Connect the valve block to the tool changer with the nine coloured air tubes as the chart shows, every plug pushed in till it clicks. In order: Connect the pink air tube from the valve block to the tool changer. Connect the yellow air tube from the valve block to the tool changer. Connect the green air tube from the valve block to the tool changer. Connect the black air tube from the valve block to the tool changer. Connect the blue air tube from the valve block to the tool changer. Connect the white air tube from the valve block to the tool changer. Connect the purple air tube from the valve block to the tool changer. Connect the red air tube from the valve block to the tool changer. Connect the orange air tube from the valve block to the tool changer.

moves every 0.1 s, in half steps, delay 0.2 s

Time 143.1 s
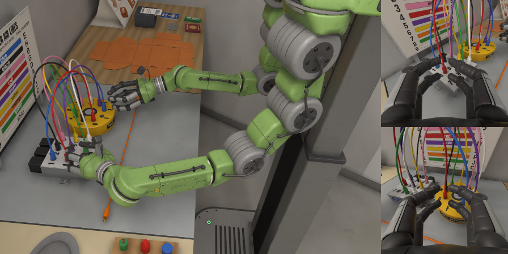C540 R448679493409533476473495596014t519485646i518516646m482515647r482485646e582663516 L433680426436533569576517562014t518515646i518485646m482485646r482515646e545655410

R522504525521476481500 L525500486473512490500
R518506527521476481500 L525504488473512488500
R514508527521476481500 L521506489475512488500
R512510527523476481500 L519506489475512488500
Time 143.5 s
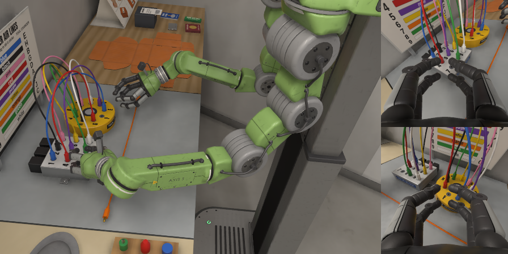C540 R453681497419549468455485588014t519485646i518516646m482515647r482485646e579663514 L438681423445551567583522551014t518515646i518485646m482485646r482515646e544653409

R510510527523478481500 L521508491475512488500
R510510527523478480500 L524510492473514488500
R510512527523478479500 L524510492473514490500
R510512529523478479500 L522510493475512490500
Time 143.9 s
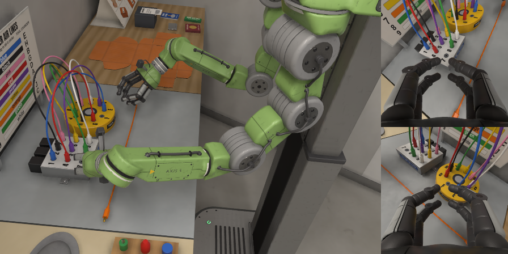C540 R456683502433565464438478576014t519485646i518515646m482515647r482485646e570663514 L443683421456567560589523540014t518515646i518485646m482485646r482515646e542651409

R510512529521478481500 L522512495475512488500
R510510527521476481500 L522514495475512488500
R510512525523476480500 L520514495473512488500
R508512526523478480500 L520514495473512488500e486502507
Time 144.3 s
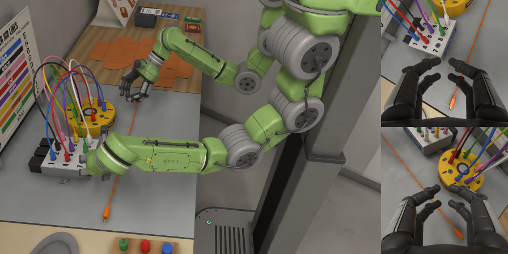C540 R458686509449579466424477561014t519485646i518516646m482515647r482485646e560662516 L447686419468580550594521527014t518515646i518485646m482485646r482515646e540649409

R510514525523478480500 L522514495475512488500
R510514525523476480500 L522514495475512488500
R510514523523476480500 L520516497475514488500
R508514524523478480500 L518518497475512490500
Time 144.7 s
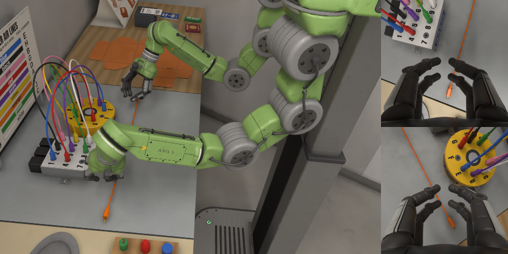C540 R460690514466590472412480543014t519485646i518516646m482515647r482485646e551661518 L452690417479591536597517515014t518515646i518485646m482485646r482515646e539649411

R507516522523478480500 L516520497473512490500
R507520520523478480500 L516520497473512488500
R505524514523476480500 L510522499475512488500
R504526506521478481500 L506524500475512490500
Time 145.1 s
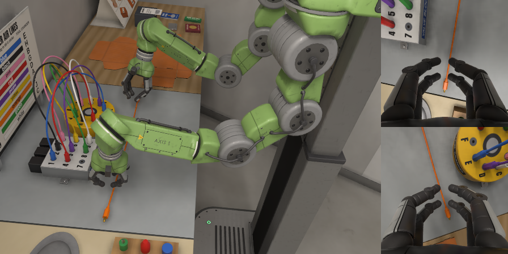C540 R462694520485598485403489522014t519485646i518516646m482515647r482485646e544658518 L456695416491598517600509502014t518515646i518485646m482485646r482515646e537649413

R502524502519482483500 L502522502479510491500
R500518500515486489500 L500518502484508493500
R500510498510490493500 L502510502490504495500
R504506498 L502502502494502498500
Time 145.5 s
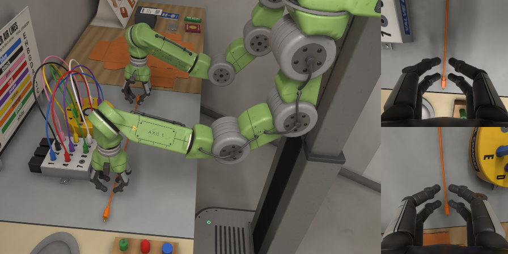C540 R463699521498600497400498508014t519485646i518516646m482515647r482485646e538657517 L456699415498600504600502494014t518515646i518485646m482485646r482515646e534649415

R504500500502498500500 L504500500
hold
R502498500500500500500
hold
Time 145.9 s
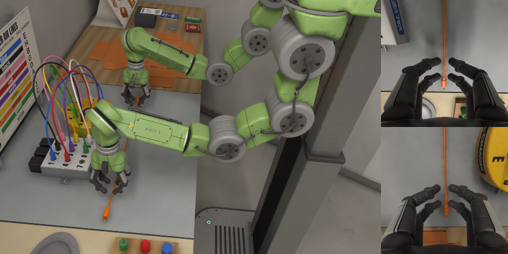C540 R463700521500600500400500504014t519485646i518516646m482515647r482485646e538657516 L456700415499600500600501493014t518515646i518485646m482485646r482515646e533649416

R500502502 L500502500
R499520512500498500500 L499520490
R499538520500496500500 L499536482502498498500
R501540516 L499538486
